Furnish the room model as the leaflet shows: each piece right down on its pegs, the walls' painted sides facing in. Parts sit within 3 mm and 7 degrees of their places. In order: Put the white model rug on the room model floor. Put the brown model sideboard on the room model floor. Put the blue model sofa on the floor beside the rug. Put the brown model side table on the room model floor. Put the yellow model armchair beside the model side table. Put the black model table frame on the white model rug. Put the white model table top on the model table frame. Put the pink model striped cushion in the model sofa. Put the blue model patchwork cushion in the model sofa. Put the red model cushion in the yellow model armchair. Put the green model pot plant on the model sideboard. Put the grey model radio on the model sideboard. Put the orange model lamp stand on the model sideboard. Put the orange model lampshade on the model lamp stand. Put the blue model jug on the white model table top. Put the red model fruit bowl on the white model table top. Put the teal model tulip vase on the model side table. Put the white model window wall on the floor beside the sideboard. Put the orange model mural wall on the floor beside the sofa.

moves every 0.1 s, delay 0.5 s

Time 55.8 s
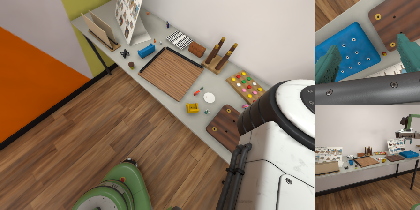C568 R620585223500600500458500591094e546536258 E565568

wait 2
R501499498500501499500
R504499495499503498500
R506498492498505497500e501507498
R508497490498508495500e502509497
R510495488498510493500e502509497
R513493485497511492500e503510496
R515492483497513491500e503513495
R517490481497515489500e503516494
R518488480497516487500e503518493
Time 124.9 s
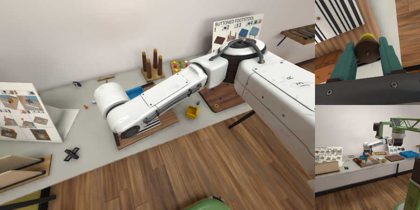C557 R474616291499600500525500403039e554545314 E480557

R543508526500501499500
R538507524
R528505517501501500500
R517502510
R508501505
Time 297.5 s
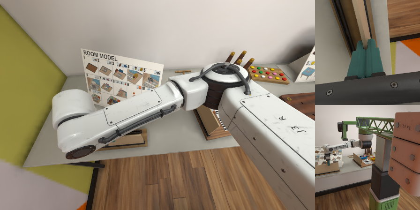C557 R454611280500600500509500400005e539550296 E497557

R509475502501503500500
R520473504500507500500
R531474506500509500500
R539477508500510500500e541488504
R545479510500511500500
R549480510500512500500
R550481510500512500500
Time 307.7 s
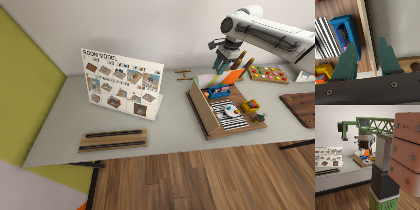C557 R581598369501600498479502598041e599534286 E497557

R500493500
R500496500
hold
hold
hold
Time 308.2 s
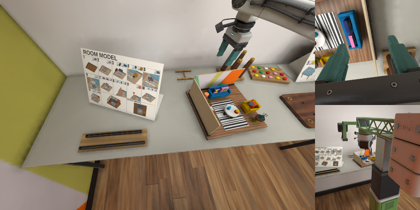C557 R581582369501600498479502598066e600524286 E497557

hold
hold
hold
hold
hold
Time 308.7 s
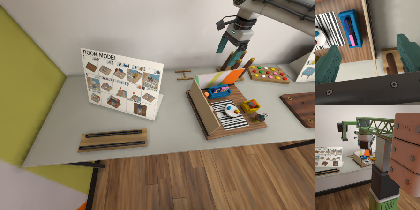C557 R581580369501600498479502598094e600523286 E497557

hold
hold
hold
hold
hold
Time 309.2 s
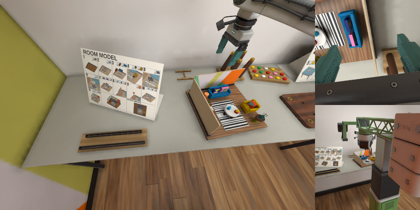C557 R581580369501600498479502598094e600523286 E497557

hold
hold
hold
hold
hold
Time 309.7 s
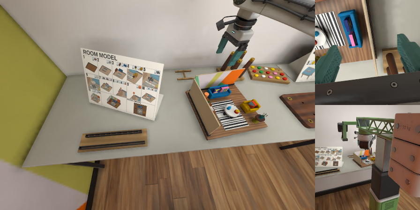C557 R581580369501600498479502598094e600523286 E497557

done
